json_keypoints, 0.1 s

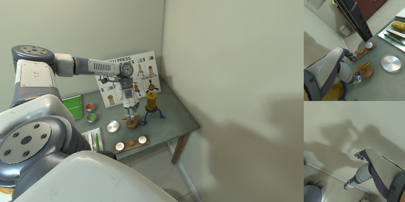R 290 -200 516, 0 0 -100, 87 -50 0, 96, tips 15 -12 123, 21 106 124, 4 106 125, -13 107 122, -28 104 102. L 370 412 131, 0 0 -100, 58 81 0, 61, tips 15 -9 124, 23 -85 125, 6 -84 125, -10 -40 66, -21 -39 59. Base. Head 39 47. Camera 112 50 684, 53 42 -74, 62 -78 0
{"right": {"points": [289.6, -200.2, 635.7, 239.6, -171.0, 515.6, 340.2, -228.7, 515.7], "thumb": [15.0, -12.0, 123.1], "index": [21.1, 105.7, 124.2], "middle": [3.9, 106.3, 125.3], "ring": [-12.5, 106.7, 121.6], "little": [-28.1, 104.4, 102.2]}, "left": {"points": [369.7, 411.7, 250.5, 393.6, 444.6, 130.7, 346.6, 379.1, 130.4], "thumb": [15.5, -8.9, 124.1], "index": [23.5, -84.6, 125.2], "middle": [6.1, -84.4, 125.4], "ring": [-9.6, -40.4, 65.7], "little": [-21.4, -39.1, 59.5]}, "base": [0.0, 0.0, 0.000], "head": [0.675, 0.827]}

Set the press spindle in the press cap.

{"right": {"points": [289.6, -200.4, 635.4, 239.6, -171.3, 515.4, 340.2, -229.0, 515.5], "thumb": [14.9, -12.0, 123.1]}, "left": {"points": [369.9, 411.3, 247.0, 387.2, 434.8, 127.2, 353.6, 388.2, 126.9], "thumb": [15.5, -21.8, 124.1], "index": [23.5, -72.6, 125.2], "middle": [6.1, -72.4, 125.4], "ring": [-9.7, -40.4, 65.7], "little": [-21.1, -39.0, 59.7]}, "base": [-0.1, 0.0, 0.000]}
